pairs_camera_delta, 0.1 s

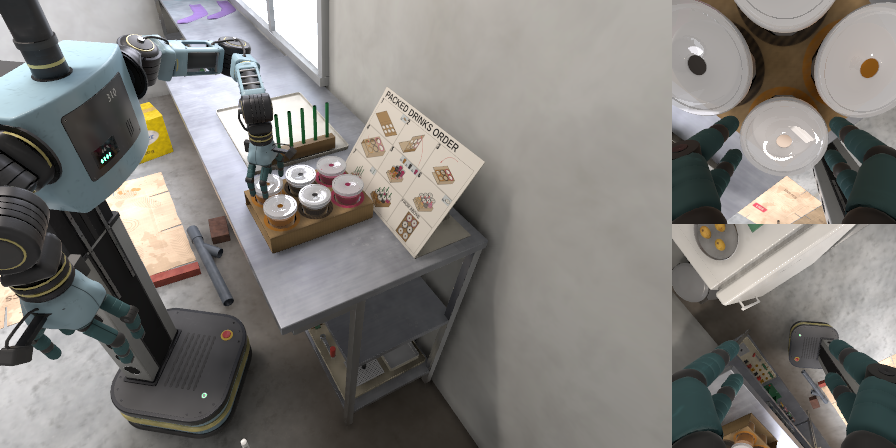R -333 162 558, -1 71 70, -100 -5 3, 84, tips 18 -50 132, 19 50 131, -19 50 131, -19 -50 131. L -189 -116 1106, -1 71 70, -31 67 -68, 84, tips 18 50 131, 19 -50 131, -19 -51 131, -19 50 131. Base. Camera 1698, 1 -71 -70

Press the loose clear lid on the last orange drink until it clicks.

R: position x=+0 y=+0 z=+0 rotation rx=-0.1 ry=+0.0 rz=+0.0 index index_x=+0 index_y=+0 index_z=+0 middle middle_x=+0 middle_y=+0 middle_z=+0 ring ring_x=+0 ring_y=+0 ring_z=+0 | L: position x=+0 y=-13 z=-13 grip=+1 thumb thumb_x=+0 thumb_y=+1 thumb_z=+0 index index_x=+0 index_y=-1 index_z=+0 middle middle_x=+0 middle_y=-1 middle_z=+0 ring ring_x=+0 ring_y=+1 ring_z=+0 | base forward=+0 left=+0 turn_left=+0.0
